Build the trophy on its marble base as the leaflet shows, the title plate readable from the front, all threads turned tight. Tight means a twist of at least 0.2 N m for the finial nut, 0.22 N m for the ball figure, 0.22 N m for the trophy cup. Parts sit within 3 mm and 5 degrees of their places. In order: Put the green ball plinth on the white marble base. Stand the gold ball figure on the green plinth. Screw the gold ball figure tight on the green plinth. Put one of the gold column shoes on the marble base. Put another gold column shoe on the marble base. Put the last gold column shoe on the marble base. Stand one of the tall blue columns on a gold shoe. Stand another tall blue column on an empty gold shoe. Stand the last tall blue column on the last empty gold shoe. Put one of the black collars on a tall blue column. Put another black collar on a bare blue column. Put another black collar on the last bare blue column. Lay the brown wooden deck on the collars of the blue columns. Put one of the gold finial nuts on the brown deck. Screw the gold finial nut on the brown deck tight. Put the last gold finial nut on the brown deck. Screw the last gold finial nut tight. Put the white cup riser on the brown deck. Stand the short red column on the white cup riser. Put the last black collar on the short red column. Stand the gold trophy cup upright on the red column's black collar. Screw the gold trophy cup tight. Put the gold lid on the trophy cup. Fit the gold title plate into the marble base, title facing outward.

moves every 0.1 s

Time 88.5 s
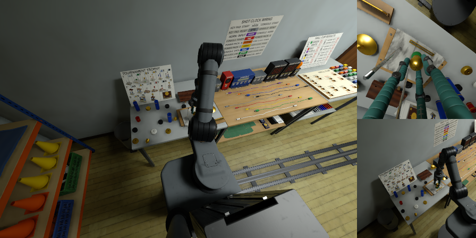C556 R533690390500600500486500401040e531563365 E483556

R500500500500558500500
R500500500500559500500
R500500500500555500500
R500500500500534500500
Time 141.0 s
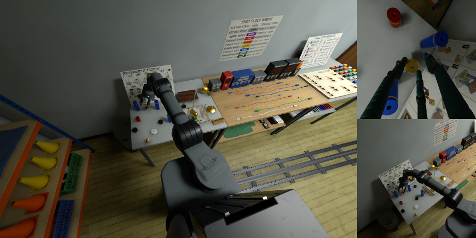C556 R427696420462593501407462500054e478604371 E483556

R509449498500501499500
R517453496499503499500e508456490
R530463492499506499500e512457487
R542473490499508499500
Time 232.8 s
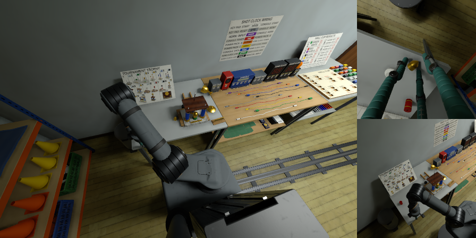C556 R440707337501600508480508402050e448575322 E483556

R500504501
hold
hold
R500499500501500500479
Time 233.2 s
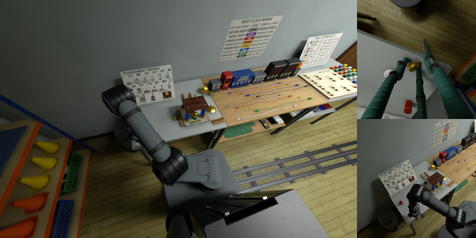C556 R440708337501600508480508402050e448577322 E483556

hold
hold
hold
hold
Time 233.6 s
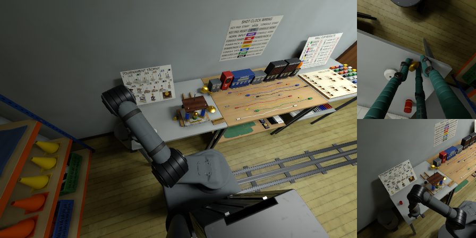C556 R440708337501600509480509402033e448576321 E483556

hold
hold
hold
R499486500500500500507
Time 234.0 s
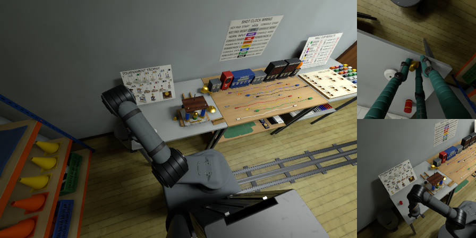C556 R440708337501600509480509402032e448576321 E483556

R499472500
R502468502500498498500
R506471503500496497500
R508472503500496497500
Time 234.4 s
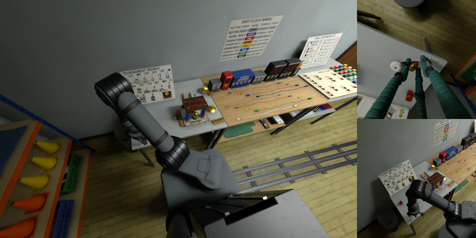C556 R440695338503599511483511402032e450564321 E483556

R514475506501491493500
R525479512502481486500
R532482519503474481500
R534484522503473479500
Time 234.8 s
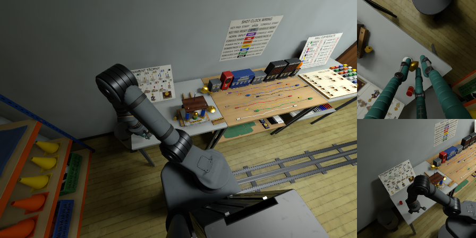C556 R450685343517597516510514402032e455558321 E483556

R534484522502473477500
R534484522501473476500
R534485522499474475500
R534485523497475475500
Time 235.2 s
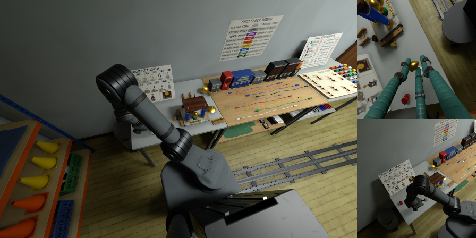C556 R465679352540588527551503414032e454559321 E483556

R534485523496476474500
R534484522494477473500
R533484522493478473500
R533484522492480472500
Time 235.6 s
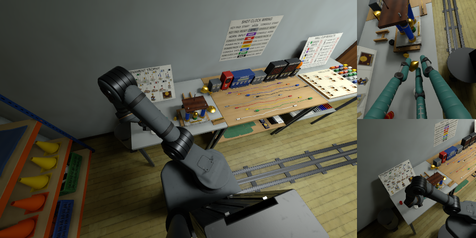C556 R479672362560572536572472437032e452563325 E483556

R534484522490481471500
R533484521489482471500
R533484522488484471500
R533483522487486470500
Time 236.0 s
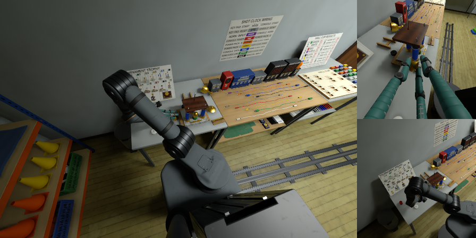C556 R494665371575550543565433464032e450571332 E483556

R534483522486488470500
R533484521486489470500
R532484520485491470500
R530485520485493470500
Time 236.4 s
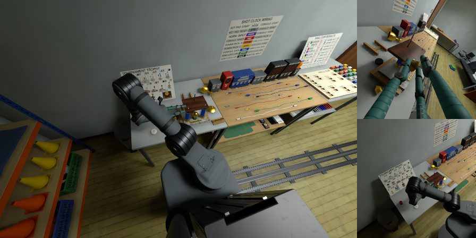C556 R508658380585525547533406491032e451581341 E483556

R525492516488495476500
R516503510493497485500
R507507505496498492500
R502505502
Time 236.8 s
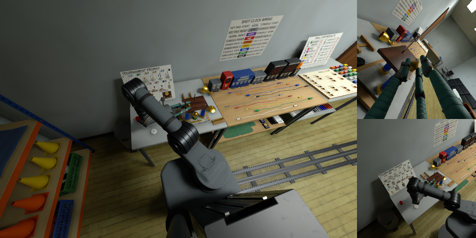C556 R515657385587509549508400504032e452591348 E483556

hold
hold
hold
hold
hold
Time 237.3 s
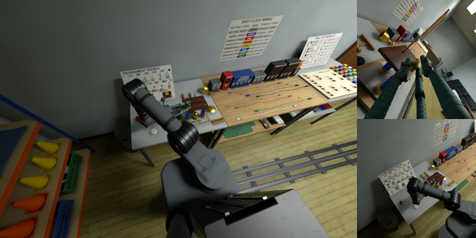C556 R516658385587509549508400505032e452592349 E483556

hold
R500501500
R501502500
R501504500
R501505501
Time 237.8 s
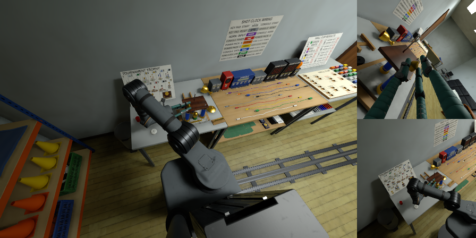C556 R516659385587509549508400504032e452593349 E483556

R501505501501500501500
R500505500
R500505500500500500500
R500505500
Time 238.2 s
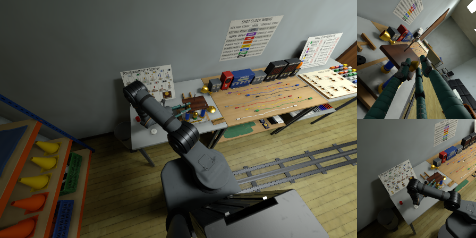C556 R516661385587509549508400504032e452595350 E483556

R500505500
R500505500
R500505501
R501499501
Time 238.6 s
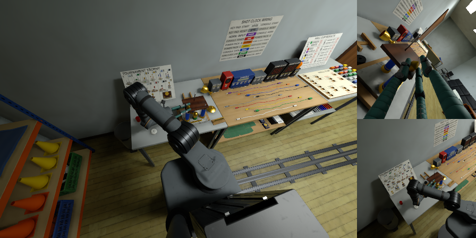C556 R516662385587508549508400503032e451597350 E483556

hold
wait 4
R500500500500500500500
hold
hold
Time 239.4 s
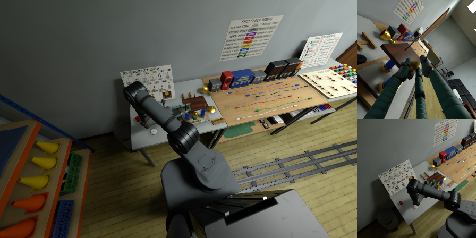C556 R516662385587510549509400504032e451596349 E483556

hold
R500500500500500500511
hold
hold
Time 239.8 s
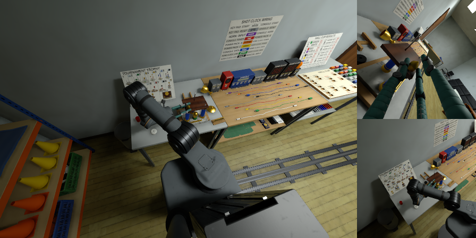C556 R516662385587510549509400504043e451596350 E483556

hold
R496499498
R487498492500500501500
R480496489500501505500
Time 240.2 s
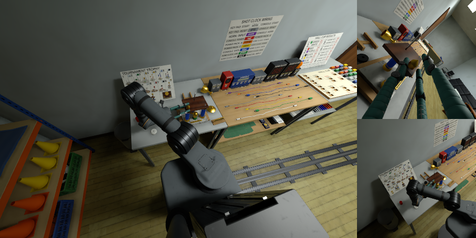C556 R512661383586511549510401504043e450595347 E483556

R482494490501502513500
R490494494502503520500
R499495499502504524500
R504495502502505525500
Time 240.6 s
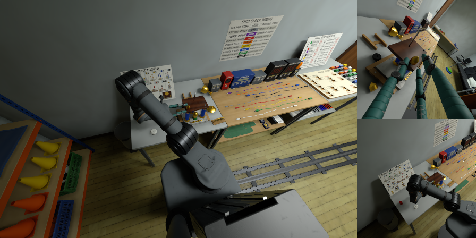C556 R509659381581535546540408500043e453577342 E483556

R506494504501506525500
R507494504501507525500
R507494503500509524500
R507495503499510524500
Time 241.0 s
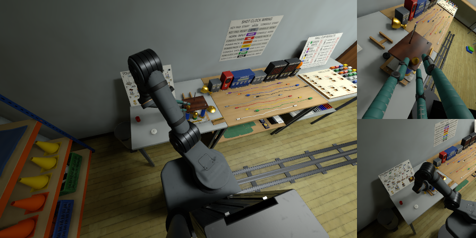C556 R511657382568563538570429493043e473557339 E483556

R506495504499511524500
R506494504498511523500
R506494504497512523500
R506494503497512523500
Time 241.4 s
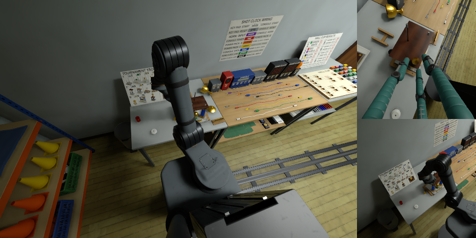C556 R514654384547585526588457480043e494546334 E483556

R506494503496513522500
R506493503495514521500
R505494504493514521500
R505495503492514521500
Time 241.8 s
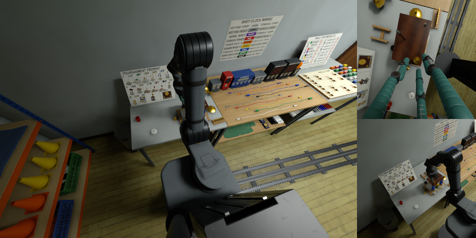C556 R516651385522597512592484463043e509542332 E483556

R505498503492514521500
R504503502492513518500
R502512501494508512500
R500515500496504506500
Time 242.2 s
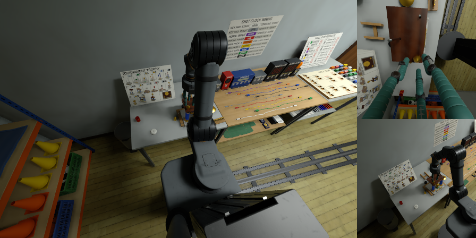C556 R517654386501600501587499450043e520543338 E483556

R499509499
hold
hold
hold
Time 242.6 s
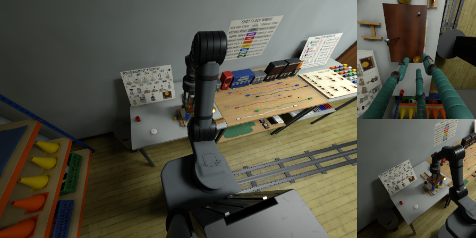C556 R517655386500600500586500449043e521544341 E483556

R500501500
hold
hold
R499509499
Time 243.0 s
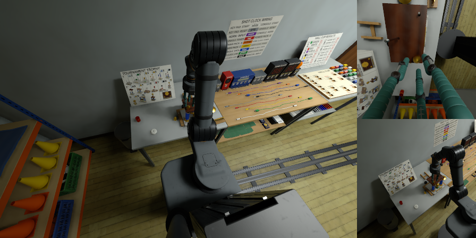C556 R517655386500600500586500449043e521544341 E483556

R498518498
R498521499
R499519500501500500473
R500512500
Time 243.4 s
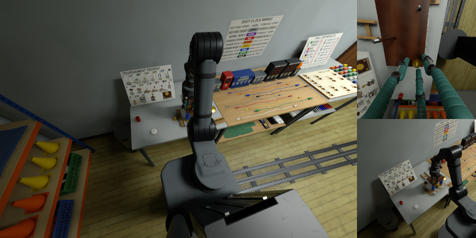C556 R517664386500600500586499449040e520547345 E483556

hold
hold
hold
hold
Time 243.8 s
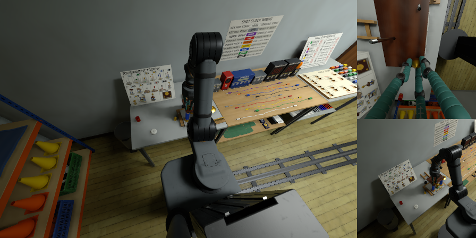C556 R517664386500600500586500449026e520547346 E483556

hold
hold
R500500500500504500500
R500500500500524501500
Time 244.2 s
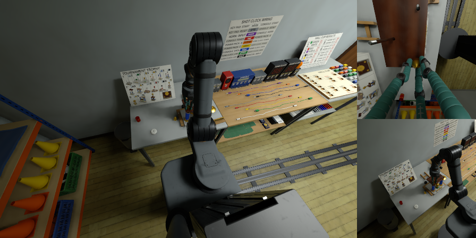C556 R517664386500600500582500443025e520547346 E483556

R500500500500546501500
R500500500500556500500
R500499500500557500500
R500499500500558500500
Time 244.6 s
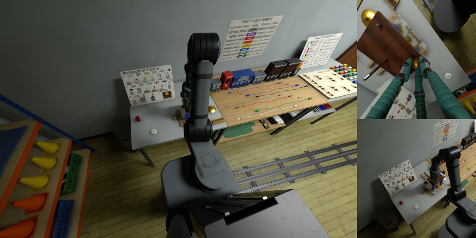C556 R517664386500600500514500401025e518547345 E483556

R500499500500558500500
R500499500500557500500
R500499500500557501500
R500499500500558501500
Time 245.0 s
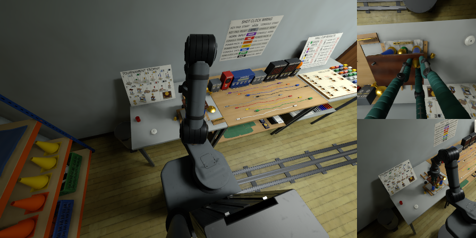C556 R517664386500600500433500426025e516548345 E483556

R500499500500558500500e492503497
R500499500500558500500
R500499500500558501500
R500499500501557501500
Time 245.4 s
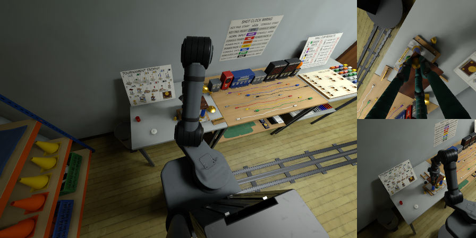C556 R517664386500600500400500504025e513549344 E483556

R500499500501557500500
R500499500500558500500
R500499500501558500500
R500499500501557500500
